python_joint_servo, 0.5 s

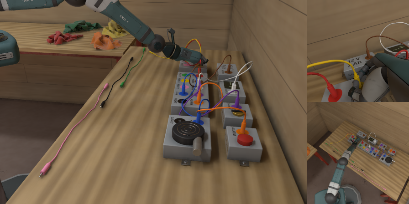R joints 28 75 56 -14 68, 820 -360 60, 80 21 -57, 25 -97 0, 0, tips 21 37 106, 18 59 108, 7 45 63. Torso joints 681. Base. Camera -85 -1176 481, 55 70 -46, 79 -62 0
arm.servo_j([0.487, 1.306, 0.972, -0.239, 1.178])
arm.gripper.move(0.000)
arm.move_thumb(0.021, 0.037, 0.106)
arm.move_index(0.018, 0.059, 0.108)
arm.move_middle(0.007, 0.045, 0.063)
torso.move(0.681)
base.move(0.000, 0.000, 0.000)

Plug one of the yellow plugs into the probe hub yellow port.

arm.servo_j([0.486, 1.303, 0.978, -0.240, 1.181])
arm.gripper.move(0.011)
arm.move_thumb(0.019, 0.028, 0.108)
arm.move_index(0.017, 0.066, 0.108)
arm.move_middle(0.007, 0.044, 0.068)
